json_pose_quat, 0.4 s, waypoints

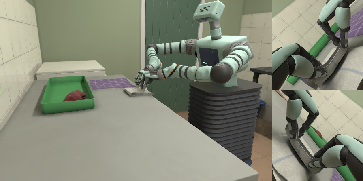R 611 -52 41, 46 22 -86, 78 37 51, 0, tips 12 32 106, 15 42 105, 2 40 106. L 614 23 41, 46 -22 -86, -78 36 -51, 0, tips 14 -32 106, 16 -43 106, 4 -40 106. Base. Camera 1020 1092 346, -31 -91 -28, -95 32 0
{"right": {"position": [0.611, -0.052, 0.041], "rotation": [0.143, 0.516, 0.815, 0.224], "gripper": 0.000, "thumb": [0.012, 0.032, 0.106], "index": [0.015, 0.042, 0.105], "middle": [0.002, 0.040, 0.106]}, "left": {"position": [0.614, 0.023, 0.041], "rotation": [0.141, -0.517, 0.813, -0.227], "gripper": 0.000, "thumb": [0.014, -0.032, 0.106], "index": [0.016, -0.043, 0.106], "middle": [0.004, -0.040, 0.106]}, "base": [0.000, 0.000, 0.000]}

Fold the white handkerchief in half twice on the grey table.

{"right": {"position": [0.576, -0.052, 0.030], "rotation": [0.200, 0.497, 0.782, 0.319], "thumb": [0.015, 0.056, 0.098], "index": [0.017, 0.029, 0.100], "middle": [0.004, 0.032, 0.102]}, "left": {"position": [0.587, 0.025, 0.030], "rotation": [0.201, -0.497, 0.781, -0.321], "thumb": [0.014, -0.054, 0.097], "index": [0.016, -0.028, 0.099], "middle": [0.004, -0.033, 0.103]}}
